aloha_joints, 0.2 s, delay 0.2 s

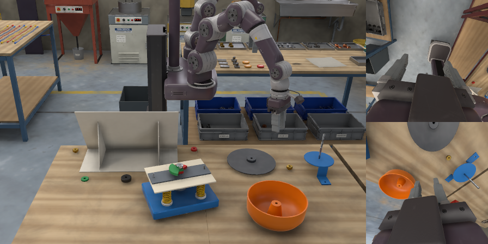R joints 50 19 28 89 1 37 172, 335 -518 248, 7 -7 -99, 68 73 0, 34. L joints 18 17 1 112 0 50 -18, 400 301 333, 0 0 -100, 0 -100 0, 94. Torso joints 839. Base. Camera -105 -1801 914, 5 89 -45, 100 -4 2
[0.321, 0.298, 0.012, 1.963, -0.001, 0.869, -0.320, 1.00, 0.880, 0.337, 0.494, 1.553, 0.015, 0.653, 3.002, 0.36, 0.839, 0.000, 0.000, 0.000]

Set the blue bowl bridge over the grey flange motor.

[0.321, 0.297, 0.012, 1.963, -0.001, 0.870, -0.321, 1.00, 0.692, 0.485, 0.434, 1.382, 0.043, 0.706, 2.958, 0.36, 0.839, 0.000, 0.000, 0.000]
